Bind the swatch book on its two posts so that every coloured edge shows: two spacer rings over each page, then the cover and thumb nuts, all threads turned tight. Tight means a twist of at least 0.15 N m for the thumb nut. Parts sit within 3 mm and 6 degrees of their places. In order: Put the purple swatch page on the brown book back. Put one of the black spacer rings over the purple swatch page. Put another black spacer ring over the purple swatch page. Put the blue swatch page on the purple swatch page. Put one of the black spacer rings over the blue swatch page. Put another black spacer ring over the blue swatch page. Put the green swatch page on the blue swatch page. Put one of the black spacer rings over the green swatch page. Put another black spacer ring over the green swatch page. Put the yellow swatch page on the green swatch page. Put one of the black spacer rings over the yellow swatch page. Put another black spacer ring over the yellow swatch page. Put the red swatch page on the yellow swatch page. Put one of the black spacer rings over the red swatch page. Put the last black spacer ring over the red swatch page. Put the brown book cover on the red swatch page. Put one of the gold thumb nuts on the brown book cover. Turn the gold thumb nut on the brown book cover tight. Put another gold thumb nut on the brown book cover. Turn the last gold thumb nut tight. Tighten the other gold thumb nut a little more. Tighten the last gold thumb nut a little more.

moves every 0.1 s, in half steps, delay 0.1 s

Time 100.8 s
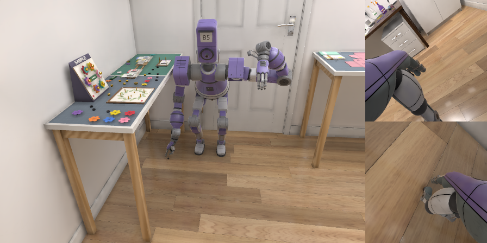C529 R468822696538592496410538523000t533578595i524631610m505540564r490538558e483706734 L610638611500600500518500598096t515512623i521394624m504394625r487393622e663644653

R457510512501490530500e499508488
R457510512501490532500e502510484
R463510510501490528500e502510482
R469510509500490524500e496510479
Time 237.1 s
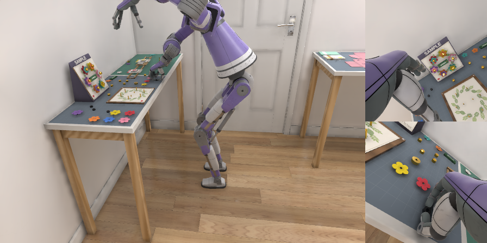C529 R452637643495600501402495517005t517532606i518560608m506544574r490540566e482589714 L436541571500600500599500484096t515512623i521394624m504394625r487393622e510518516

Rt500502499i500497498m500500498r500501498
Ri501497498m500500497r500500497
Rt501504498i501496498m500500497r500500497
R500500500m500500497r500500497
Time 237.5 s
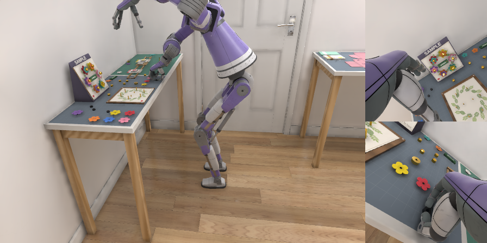C529 R452637644495600501402495517003t518532606i518559608m506544572r490540564e482589714 L436541571500600500599500484096t515512623i521394624m504394625r487393622e510518516

Rt500503499i500495498m500500497r500500497
Rm500500497r500500497
Ri501495498m500500497r500500497
hold
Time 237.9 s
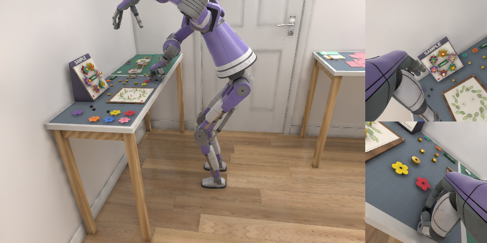C529 R452637644495600501402495517003t518533606i518559608m506544569r490540561e482589714 L436541571500600500599500484096t515512623i521394624m504394625r487393622e510518516

Rm500500497r500501498
R500498500
R500494500e494492501
R500490500m500501499r500501499
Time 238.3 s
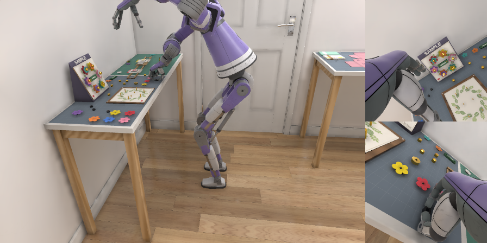C529 R452637644495600501402495517003t518533606i519559608m506544565r490541558e482589714 L436541571500600500599500484096t515512623i521394624m504394625r487393622e510518516

R500486500
R500484500
R500478502500502500500
R499454508500512500500
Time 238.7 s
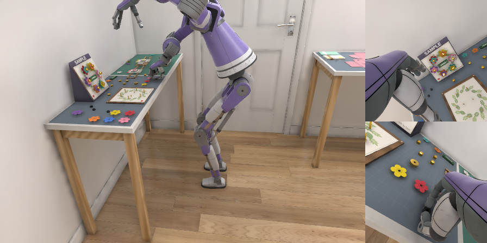C529 R452634644495600501402495517003t518533606i519559608m506545564r490542557e481587715 L436541571500600500599500484096t515512623i521394624m504394625r487393622e510518516

R499432514500522500500e483486490
R499426530500528500500e476468500
R501434548500530498500e456416516
R499446566502534500500e454388536
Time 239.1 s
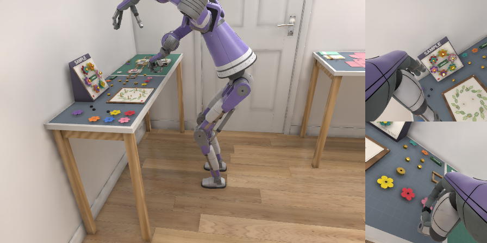C529 R452622647495600501405495530003t518533606i519559608m506545564r490542557e478584714 L436541570500600500599500484096t515512623i521394624m504394625r487393622e510518516

R500462574502532500500e476400542
R501476570500528498500e496428544
R501488552500520498500e504454535
R499494530502512498500e502476518
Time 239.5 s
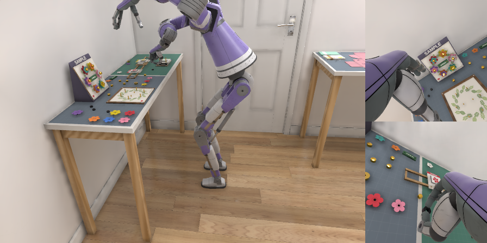C529 R452613661495600502413495550003t518533606i519559608m506545564r490542557e472564722 L436541571500600500599500484096t515512623i521394624m504394625r487393622e510518516

R499498512e500490504
hold
hold
hold
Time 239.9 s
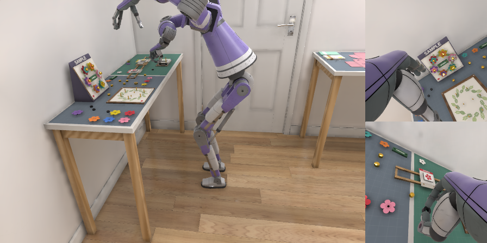C529 R452613665496600503416495554003t518533606i519559608m506545564r490542557e473561724 L436541571500600500599500484096t515512623i521394624m504394625r487393622e510518516

B503503504
B509509510
B515516517
B521523523
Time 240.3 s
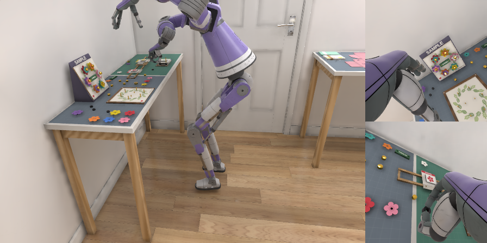C529 R450612662496600503415495553003t518533606i519559608m506545564r490542557e470561722 L435541567500600500599500486096t515512623i521394624m504394625r487393622e510518515

B526528529
B529532533
B532536537
B533537539
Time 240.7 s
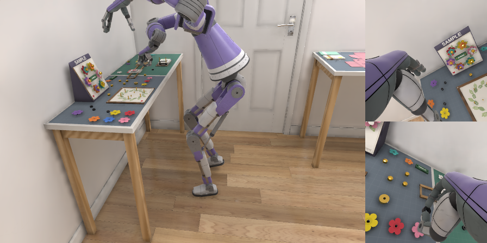C529 R437612645496600502411495546003t518533606i519559608m506545564r490542557e452561706 L429541550500600500600500493096t515512623i521394624m504394625r487393622e508518503

B533537539
B532536537
B530533535
B527530531
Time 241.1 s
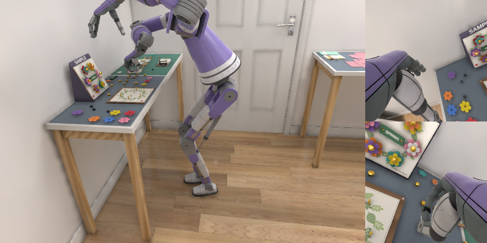C529 R418613616496600502406495535003t518533606i519559608m506545564r490542557e428561681 L422541520500600500600500505096t515512623i521394624m504394625r487393622e507518486

B522525526
B517519520
B511512514
B506505507
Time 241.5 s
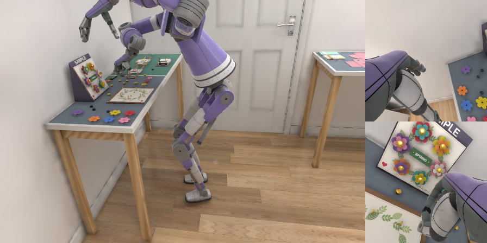C529 R410613599496600502404495528003t518533606i519559608m506545564r490542557e413561662 L421541504500600500599500512096t515512623i521394624m504394625r487393622e508518474

hold
hold
hold
hold
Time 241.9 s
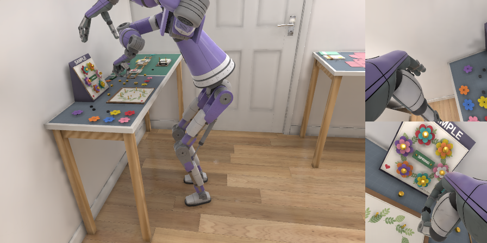C529 R409612597495600502404495527003t518533606i519559608m506545564r490542557e411561660 L421541502500600500599500513096t515512623i521394624m504394625r487393622e508518472

hold
R500500500
hold
hold
R499500526500510500500e500480516
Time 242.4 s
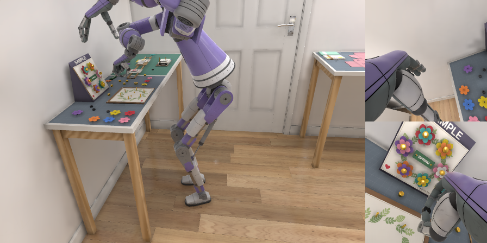C529 R409612597495600502404495527003t518533606i519559608m506545564r490542557e411561660 L421541502500600500599500513096t515512623i521394624m504394625r487393622e508518472

R496500556500522500500e501460534
R496500582500532500500e505446551
R496502594500536500500e510440557
R496500602500540500500e518434562
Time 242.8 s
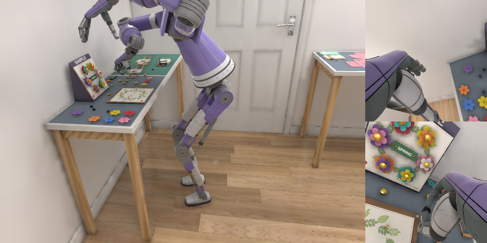C529 R409613607496600502408495540003t518533606i519559608m506545564r490542557e412554666 L421541502500600500599500513096t515512623i521394624m504394625r487393622e508518472

R496500602502540498500e526448565
R496500602502538498500e537470572
R495502604502540500500e546490579
R498500600500540500500e554498578
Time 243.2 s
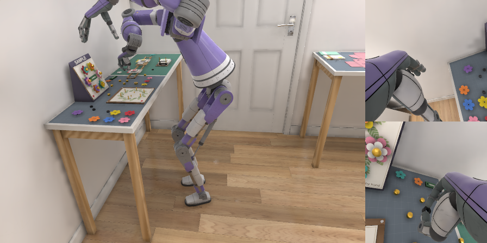C529 R408613631497600503426496567003t518533606i519559608m506545564r490542557e417544681 L421541502500600500599500513096t515512623i521394624m504394625r487393622e508518472

R500500602500540500500e562500577
R506500601502538500500e565496573
R512500602502538500500
R520500599502540500500
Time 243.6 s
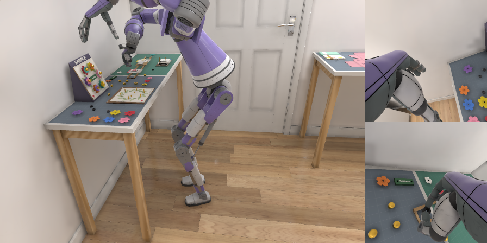C529 R408613653498600504448495585003t518533606i519559608m506545564r490542557e430543697 L421541502500600500599500513096t515512623i521394624m504394625r487393622e508518472

R526502597502540500500
R532502596500540500500
R539502592500538500500
R547500589502538500500
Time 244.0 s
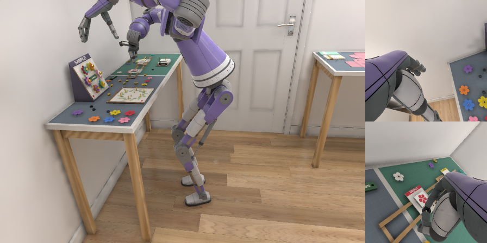C529 R414613673499600504474496597003t518533606i519559608m506545564r490542557e447544710 L421541502500600500599500513096t515512623i521394624m504394625r487393622e508518472

R553500588502540500500
R560500583502540500500
R564502577500538500500
R569502573500538500500
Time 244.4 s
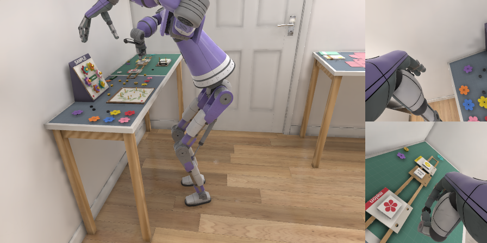C529 R426613691500600505503495600003t518533606i519559608m506545564r490542557e468545718 L421541502500600500599500513096t515512623i521394624m504394625r487393622e508518472

R573500570502540500500
R576500566502540500500e596504502
R578502566500540500500e595498492
R578502564500538498500e590488489
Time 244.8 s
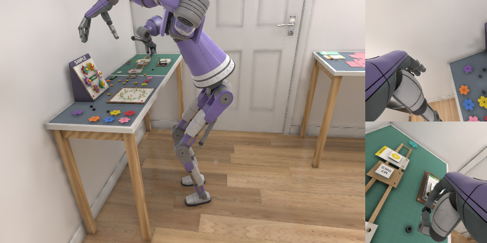C529 R440613704501600505528495596003t518533606i519559608m506545564r490542557e489546720 L421541502500600500599500513096t515512623i521394624m504394625r487393622e508518472

R578502566500538498500
R576506564500538500500e576478482
R574508562502538500500e562472482
R559516550502526500500e542482484
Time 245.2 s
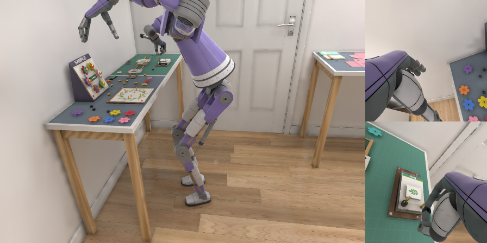C529 R456614718502600503554496584003t518533606i519559608m506545564r490542557e508543716 L421541502500600500599500513096t515512623i521394624m504394625r487393622e508518472

R542522537500514500500
R522516518500506500500
R507504507
hold
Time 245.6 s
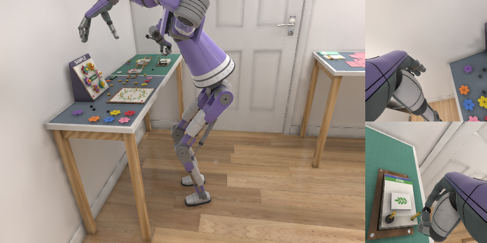C529 R466618726503600503565496576003t518533606i519559608m506545564r490542557e515540714 L421541502500600500599500513096t515512623i521394624m504394625r487393622e508518472

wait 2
R496504500502500500500
R494508501502500502500
R492508501502500504500
R492508501
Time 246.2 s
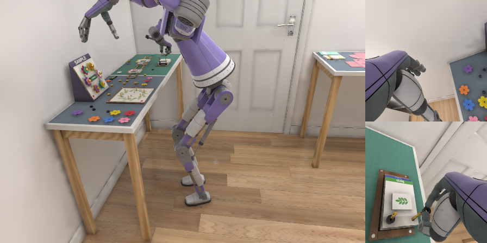C529 R465618727502600504565495576003t518533606i519559608m506545564r490542557e514540714 L421541502500600500599500513096t515512623i521394624m504394625r487393622e508518472

R494508499502500502500
R498506500
R502506500
R504504502
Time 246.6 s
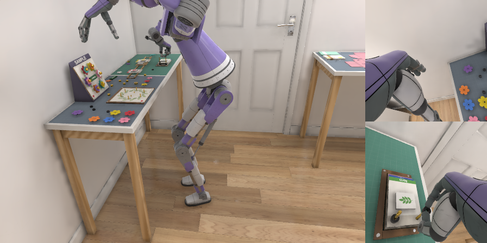C529 R464620727500600505565496576003t518533606i519559608m506545564r490542557e513540715 L421541502500600500599500513096t515512623i521394624m504394625r487393622e508518472

R504504502
R504504502
R504506500
R502506500
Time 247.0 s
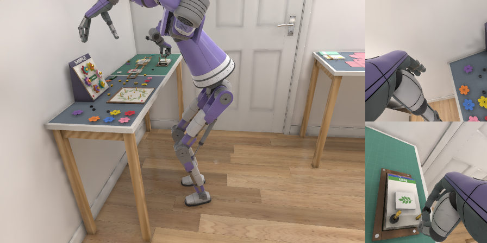C529 R465621727500600505565496576003t518533606i519559608m506545564r490542557e513540715 L421541502500600500599500513096t515512623i521394624m504394625r487393622e508518472

R500508500
R498510500
R498512500
R498512500
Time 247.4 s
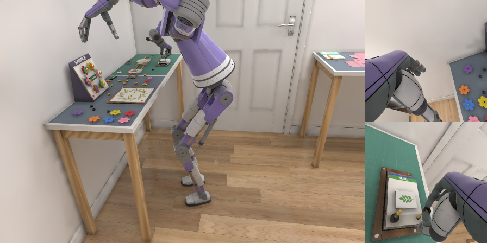C529 R465623727500600505565496576003t518533606i519559608m506545564r490542557e512540715 L421541502500600500599500513096t515512623i521394624m504394625r487393622e508518472

R500510500
R500510500
R500512498
R500512500
